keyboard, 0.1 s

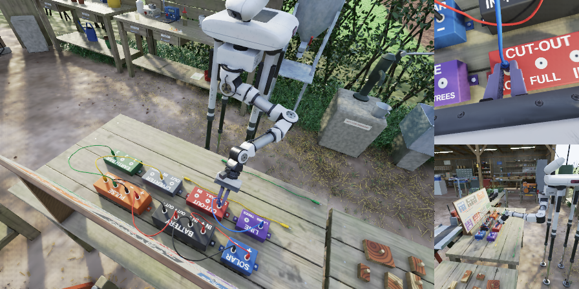R 88 785 430, -28 75 -60, -90 0 43, 12. Base. Camera 854, 7 71 71, 100 -9 0

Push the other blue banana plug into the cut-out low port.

> f4 x11
